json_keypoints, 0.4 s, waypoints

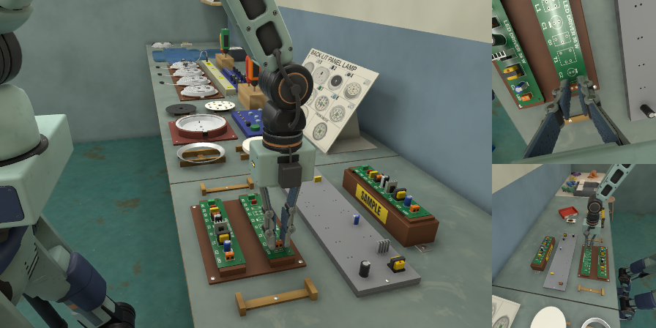R 474 -73 52, 0 0 -100, 100 5 0, 14. Base. Camera 305 -591 467, 18 88 -45, 98 -20 0
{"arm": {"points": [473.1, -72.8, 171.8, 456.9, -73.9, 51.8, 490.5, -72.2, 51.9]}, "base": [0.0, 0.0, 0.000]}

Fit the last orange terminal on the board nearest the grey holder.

{"arm": {"points": [474.1, -72.9, 161.9, 460.9, -74.2, 41.9, 488.8, -73.0, 42.0]}, "base": [-0.4, 0.1, 0.000]}
